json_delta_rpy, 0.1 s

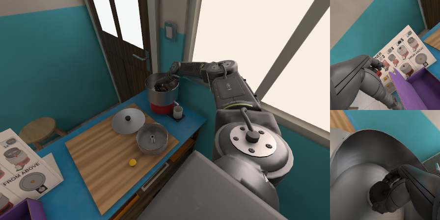R 568 -523 132, 0 1 -100, 94 35 0, 49, tips 12 7 105, 18 68 105, 4 68 105, -10 62 102, -23 63 92. L 451 346 364, 0 0 -100, -100 0 0, 81, tips 13 10 103, 18 -89 104, 3 -90 105, -11 -90 102, -24 -88 86. Base. Head -47 47. Camera 107 -58 666, 46 -50 -73, -73 -68 0

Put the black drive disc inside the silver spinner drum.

{"right": {"position": {"x": 0.7, "y": 0.5, "z": 11.9}, "grip": 0.64, "thumb": {"thumb_x": 0.0, "thumb_y": -1.9, "thumb_z": -0.1}, "index": {"index_x": 0.1, "index_y": 1.8, "index_z": 0.0}, "middle": {"middle_x": 0.0, "middle_y": 1.7, "middle_z": 0.1}, "ring": {"ring_x": -0.5, "ring_y": 1.6, "ring_z": 0.0}, "little": {"little_x": 0.0, "little_y": 1.1, "little_z": 0.0}}}
